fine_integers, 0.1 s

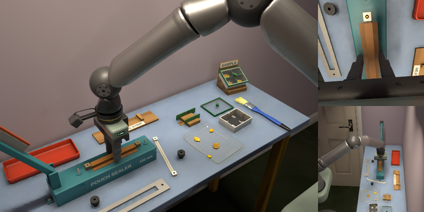R 545 341 71, -1 0 -100, 100 -1 -1, 31. Camera -42 614 685, 66 -48 -58, -58 -81 1
54514,34076,7086,-22323,-22071,105,3076

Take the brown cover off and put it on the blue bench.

54549,34062,6534,-22327,-22060,76,3076
